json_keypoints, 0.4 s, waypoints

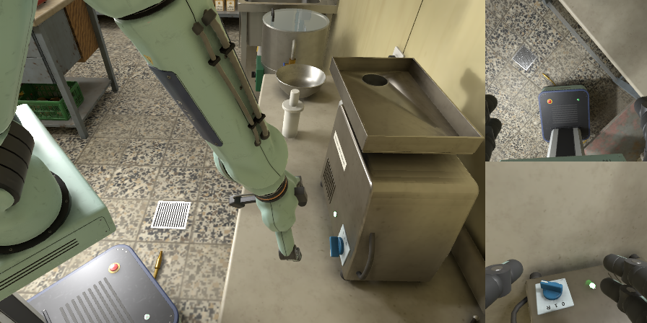R 459 -503 134, 42 -7 -90, 70 65 28, 92, tips 0 -62 177, 15 53 178, -15 53 178. L 530 -44 431, 0 0 -100, 0 -100 0, 152, tips 0 92 177, 15 -91 178, -15 -91 178. Camera 114 -711 669, 50 53 -68, 73 -68 1
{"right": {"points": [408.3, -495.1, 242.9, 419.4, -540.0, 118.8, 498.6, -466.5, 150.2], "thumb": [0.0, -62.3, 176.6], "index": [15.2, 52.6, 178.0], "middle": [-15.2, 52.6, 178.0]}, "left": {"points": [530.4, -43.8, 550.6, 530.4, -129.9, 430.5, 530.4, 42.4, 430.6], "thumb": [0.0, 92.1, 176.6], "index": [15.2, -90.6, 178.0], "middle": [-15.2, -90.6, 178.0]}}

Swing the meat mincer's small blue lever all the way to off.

{"right": {"points": [397.6, -498.3, 215.2, 433.2, -534.7, 98.0, 499.1, -492.5, 137.8], "thumb": [0.0, -47.9, 176.6], "index": [15.2, 40.6, 177.9], "middle": [-15.2, 40.6, 177.9]}, "left": {"points": [529.9, -43.6, 550.7, 530.0, -129.8, 430.7, 530.0, 42.5, 430.7]}}
